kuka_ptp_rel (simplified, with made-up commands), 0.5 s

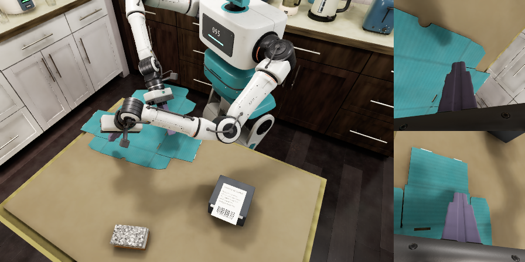R joints 111 10 -129 101 -42 12 -80, 432 131 928, 6 69 -72, 75 45 49, 0. L joints 58 15 -40 71 60 -80 109, 640 39 928, 29 -50 -81, 90 -14 41, 0. Torso joints 362. Base. Camera 675 717 1632, -35 -57 -75, -85 52 0

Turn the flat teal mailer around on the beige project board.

R: PTP_REL {A1 -0.43, A2 0.05, A3 -0.01, A4 -0.21, A5 -0.32, A6 -0.04, A7 -0.03}
L: PTP_REL {A1 -0.14, A2 -0.12, A3 -0.13, A4 -0.34, A5 -0.08, A6 0.35, A7 -0.22}
L: GRIP(0.5)
